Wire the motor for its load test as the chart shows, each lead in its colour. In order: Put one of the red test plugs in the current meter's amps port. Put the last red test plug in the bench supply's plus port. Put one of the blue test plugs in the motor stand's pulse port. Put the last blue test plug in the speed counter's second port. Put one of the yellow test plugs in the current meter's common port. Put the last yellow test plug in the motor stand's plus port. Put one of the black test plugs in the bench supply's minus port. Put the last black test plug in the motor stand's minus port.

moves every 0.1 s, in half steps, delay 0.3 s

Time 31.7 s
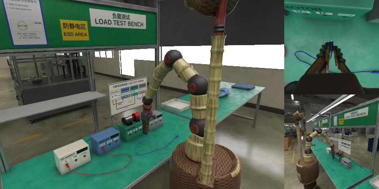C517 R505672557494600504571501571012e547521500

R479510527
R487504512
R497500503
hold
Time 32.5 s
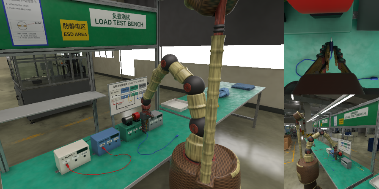C517 R502677568495600505574501568012e544526507

R498496494
hold
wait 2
R495498506
R489498512502502499500
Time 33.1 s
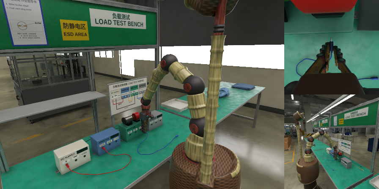C517 R501677567495600505574500568012e544526507

R489496512
R492496507
R492494507
R490494509
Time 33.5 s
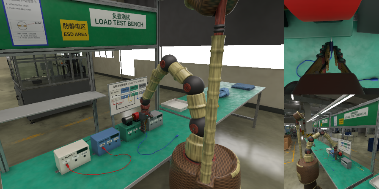C517 R500677569495600505574500567012e543527508

R488492514
R482490518503500503500
R479488521
R479486521506500505500
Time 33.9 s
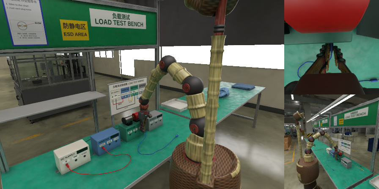C517 R498677571496600505574500567012e542528509

R479490521
R486494515
R493496506506500505500
R503496495502500501500
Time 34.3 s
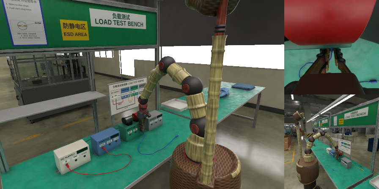C517 R497677572496600504574500567012e540530511

R505496494
hold
hold
hold
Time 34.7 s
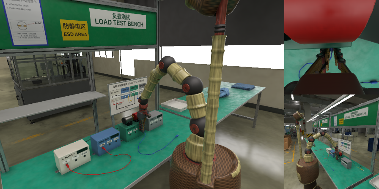C517 R497677572496600506574499567012e541529510

hold
R503496495500500500514
hold
hold
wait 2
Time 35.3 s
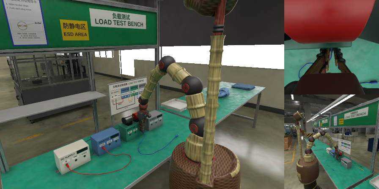C517 R497677572495600506574500567012e541529510

hold
R505484496500500500517
R514460492500502500500
R526450488500516500500
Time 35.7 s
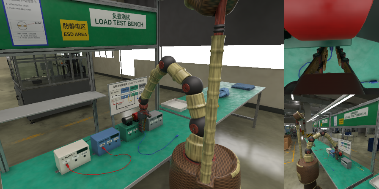C517 R497677572495600505574500567026e541529510

R540458488498534499500
R558474491498550499500
R574484495498558499500
R588490492496560499500
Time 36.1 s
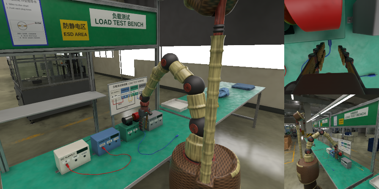C517 R502669570496600505582500558043e546523505

R592494493496560499500
R592496493498560499500
R590498494498560499500
R590498494498560499500
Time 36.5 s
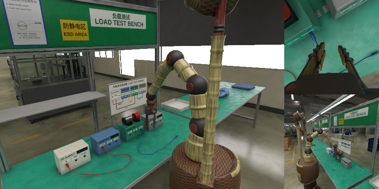C517 R519667570498600504598501518043e554520503

R588496494498562499500
R586498493498562499500
R584502494498562501500
R584512494498556501500
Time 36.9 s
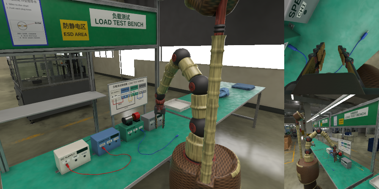C517 R536667569500600502598501478043e560518503

R584522494498546501500
R579532493498530499500
R571540493
R557538495
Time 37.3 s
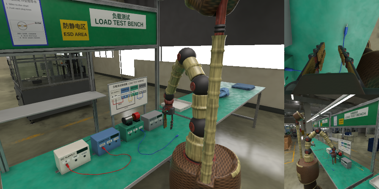C517 R554669568500600501580501439043e568517503

R541530496
R522518496
R508506498
R501498498502500499500
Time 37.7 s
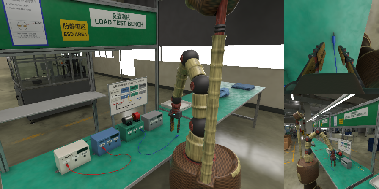C517 R568677567500600499573500432043e574521508

hold
R501496498
hold
hold
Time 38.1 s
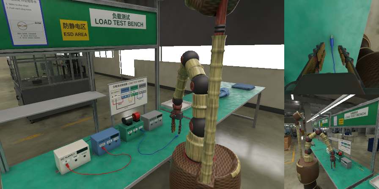C517 R570679567500600500574500432043e575522509

R502496499
hold
hold
hold
R501518496500500500483
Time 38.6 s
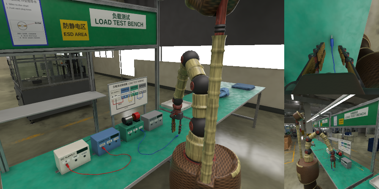C517 R570679568500600500574500432043e575522509

R500540494500502500500
R501544496
R501534498
R501526498
R501522496
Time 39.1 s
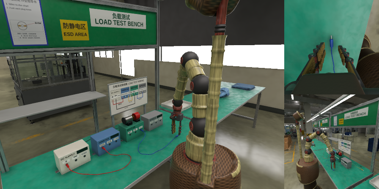C517 R570685567500600500573500432040e575526514

hold
R501506498500500500490
R501506498500500500490
R501506498500500500490
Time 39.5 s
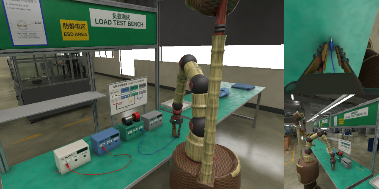C517 R570690567500600500573500432026e575528517

hold
hold
R501506496502500499477
R501504496
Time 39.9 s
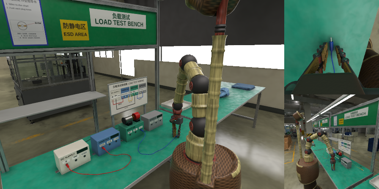C517 R570690567500600499573500432026e575529517

hold
hold
hold
hold
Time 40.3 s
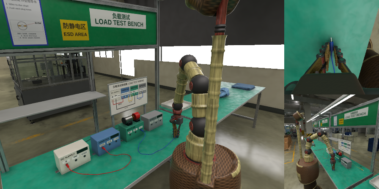C517 R570690567500600500573500432012e575529517

hold
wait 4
R498478499500496500500
R493454504500486500500
R485436513500466500500
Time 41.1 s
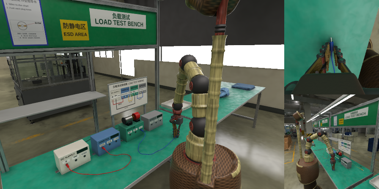C517 R570690567500600500573500432011e574529517

R479438519500446500500
R473444527500436500500
R469450530500436500500
R468460533500436500500
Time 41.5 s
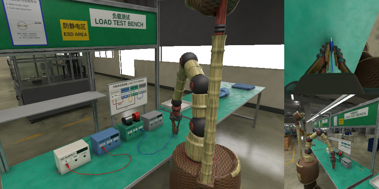C517 R568681569500600500584500445011e574524512

R465468536500434500500
R462480539500434500500
R459488544500434500500
R455498545500436500500
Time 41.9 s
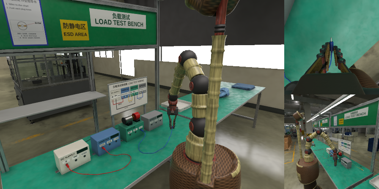C517 R560672577500600500600500497011e571521510

R454504547500436500500
R452508548502436501500
R453510545502440501500
R458512542502460501500
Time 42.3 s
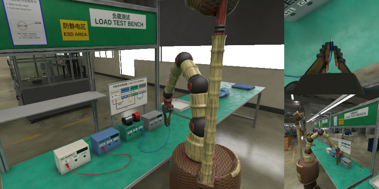C517 R550672587501600499590500543011e566525517

R463512538
R470510532
R476508524
R487504512
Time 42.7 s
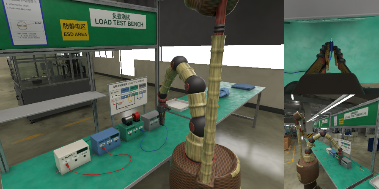C517 R541675597500600500574500568011e561532524

hold
hold
R501494498
hold
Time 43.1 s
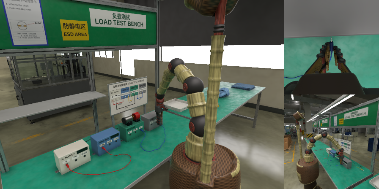C517 R538677601500600500574500567011e559534526

hold
R498500507
R496502514
R494500514
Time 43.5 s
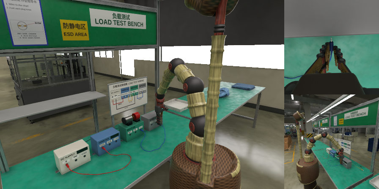C517 R538677601500600500574500567011e559534526

R492498509
R490494509
R490492509
R487492512
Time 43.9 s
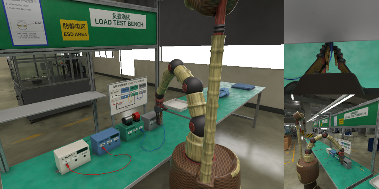C517 R536677604500600500574500567011e558536528

R482490518503500503500
R480488523506498505500
R480486525
R480490523507500504500
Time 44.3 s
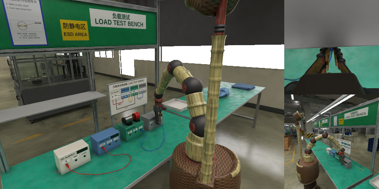C517 R535677605500600499574500567011e557537529

R486494517
R495496506505500503500
R503496497502500501500
R505496494502500499500
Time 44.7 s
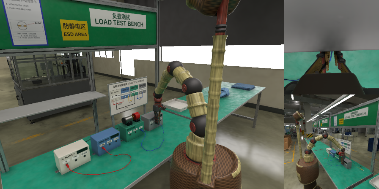C517 R534677606500600499574501568011e556539531

hold
hold
R503496495500500500514
hold
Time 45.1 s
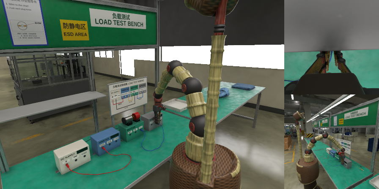C517 R534677606500600500573500568011e557538530

hold
hold
hold
hold
hold
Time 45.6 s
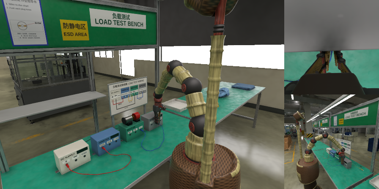C517 R534677606500600500573500568015e557537529

hold
R501494498500500500518
R506472492
R514450483500506500500
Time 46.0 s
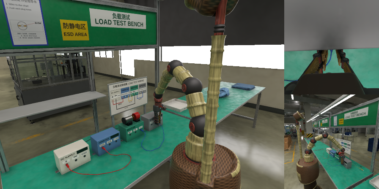C517 R534677606500600500574500568026e557537530

R526442467500526500500
R538448453500548500500
R543452447500558500500
R544454445498560501500
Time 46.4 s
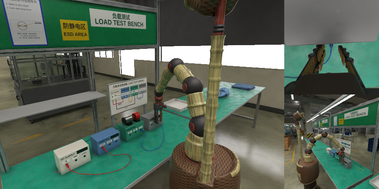C517 R537670603500600500579500562044e559532524

R542456446498558501500
R541460450498554501500
R532468459498542501500
R520478471498528501500
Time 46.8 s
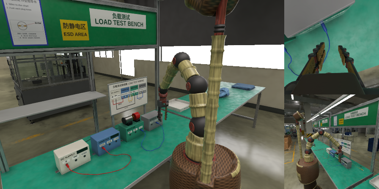C517 R545661593500600500596500528044e564524516

R511488486499514498500
R505494494
hold
hold
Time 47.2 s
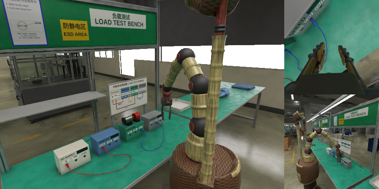C517 R551656586500600500600500501044e568518507

hold
hold
R501496496
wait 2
R501496498
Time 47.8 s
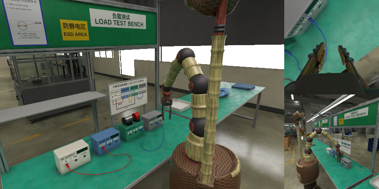C517 R551655586500600500600500501044e568518507

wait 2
B499496500
B497489500
B495480500
B493473500
B491466500
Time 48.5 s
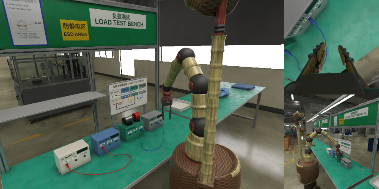C517 R551655587501600500600499501044e570518508

B489460500
B487455500
B486451500
B486448500
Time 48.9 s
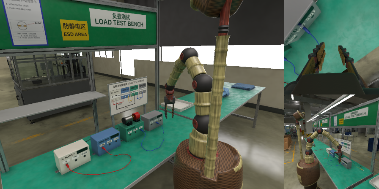C517 R560655596501600500600499501044e576518516

B486447500
B486448500
B486449500
B487452500
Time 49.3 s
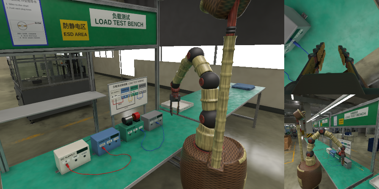C517 R575655612500600500600500501044e591518531

B488456500
B489461500
B491467500
B493474500
